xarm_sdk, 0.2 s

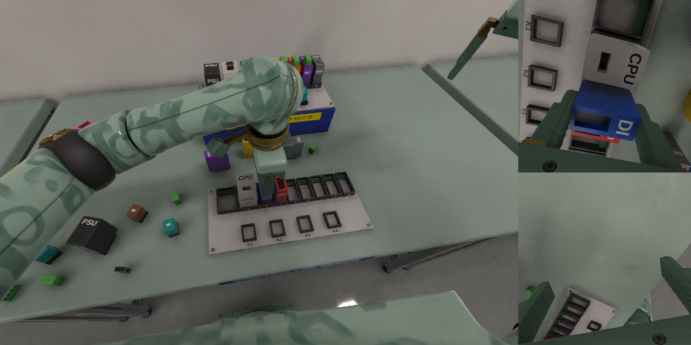R 452 -469 251, 0 0 -100, -70 -71 0, 110. L 402 -51 92, 0 0 -100, 100 4 0, 56. Base. Head -7 55. Camera 156 -9 468, 57 -7 -82, -12 -99 0
right.set_servo_cartesian([452.3, -469.1, 250.5, -179.9, 0.2, -44.8])
right.set_gripper_position(850)
left.set_servo_cartesian([401.6, -51.3, 92.0, -179.7, -0.1, 92.3])
left.set_gripper_position(431)
base.move(0.0, 0.0, 0.0)
head.move(-6.9, 55.0)

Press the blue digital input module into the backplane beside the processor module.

right.set_servo_cartesian([452.0, -468.9, 250.8, -179.9, 0.2, -44.8])
left.set_servo_cartesian([401.1, -51.3, 82.5, -180.1, 0.0, 92.3])
left.set_gripper_position(351)
base.move(0.2, -0.2, 0.0)
